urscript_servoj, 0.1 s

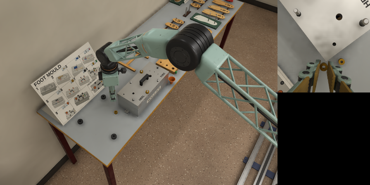R joints 2 66 62 0 51 133, 1040 -42 86, 1 0 -100, -70 71 -1, 20. Torso joints 204. Base. Camera 428 548 1187, 36 -50 -79, -81 -59 1
servoj([0.0420, 1.1451, 1.0903, 0.0003, 0.8975, 2.3183])
rq_move(227)
set_torso([0.204])
set_base([0.000, 0.000, 0.0000])

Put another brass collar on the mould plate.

servoj([0.0455, 1.0984, 1.0788, 0.0016, 0.9659, 2.2968])
rq_move(241)
set_base([0.000, 0.000, 0.0001])
